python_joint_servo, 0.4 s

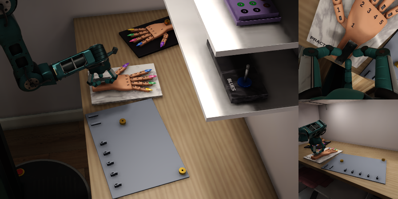R joints -16 0 99 42 -86 101, 377 169 54, 7 7 -100, 9 -99 -6, 27, tips 0 -27 137, 18 11 136, -15 9 136. Torso joints 761. Base. Camera 336 -1238 1389, 12 69 -72, 99 -16 0
arm.servo_j([-0.283, -0.003, 1.729, 0.727, -1.496, 1.763])
arm.gripper.move(0.027)
arm.move_thumb(0.000, -0.027, 0.137)
arm.move_index(0.018, 0.011, 0.136)
arm.move_middle(-0.015, 0.009, 0.136)
torso.move(0.761)
base.move(0.000, 0.000, 0.000)

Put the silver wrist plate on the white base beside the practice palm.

arm.servo_j([-0.283, -0.002, 1.689, 0.730, -1.467, 1.736])
arm.gripper.move(0.012)
arm.move_thumb(0.000, -0.022, 0.135)
arm.move_index(0.018, 0.009, 0.136)
arm.move_middle(-0.014, 0.006, 0.135)
